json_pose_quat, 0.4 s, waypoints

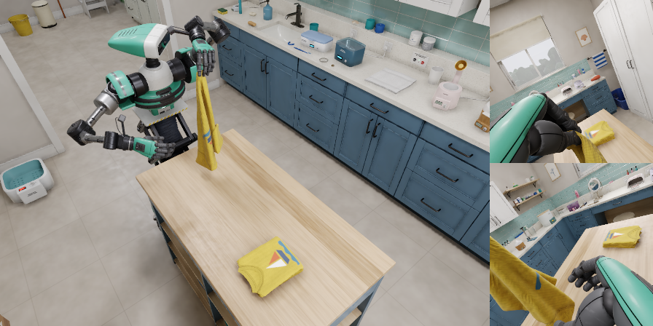R 560 -206 308, -17 89 -43, 98 18 0, 60, tips 15 9 124, 21 85 126, 4 84 125, -13 85 122, -27 87 109. L 574 -5 564, 41 -32 -85, -88 11 -47, 0, tips 16 -43 125, 22 -54 127, 4 -47 125, -12 -47 122, -28 -49 110. Base. Camera 1639 -553 1200, -59 41 -69, 60 80 -5
{"right": {"position": [0.560, -0.206, 0.308], "rotation": [0.411, -0.542, -0.650, -0.339], "gripper": 0.060, "thumb": [0.015, 0.009, 0.124], "index": [0.021, 0.085, 0.126], "middle": [0.004, 0.084, 0.125], "ring": [-0.013, 0.085, 0.122], "little": [-0.027, 0.087, 0.109]}, "left": {"position": [0.574, -0.005, 0.564], "rotation": [0.058, -0.610, 0.744, -0.266], "gripper": 0.000, "thumb": [0.016, -0.043, 0.125], "index": [0.022, -0.054, 0.127], "middle": [0.004, -0.047, 0.125], "ring": [-0.012, -0.047, 0.122], "little": [-0.028, -0.049, 0.110]}, "base": [0.000, 0.000, 0.000]}

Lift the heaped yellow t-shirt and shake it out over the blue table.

{"right": {"gripper": 0.061, "thumb": [0.015, 0.008, 0.124], "index": [0.021, 0.085, 0.125], "little": [-0.028, 0.086, 0.109]}, "left": {"position": [0.573, -0.005, 0.564], "thumb": [0.023, -0.094, 0.093], "index": [0.018, -0.022, 0.110], "middle": [0.005, -0.034, 0.117], "ring": [-0.012, -0.048, 0.122], "little": [-0.028, -0.049, 0.109]}}
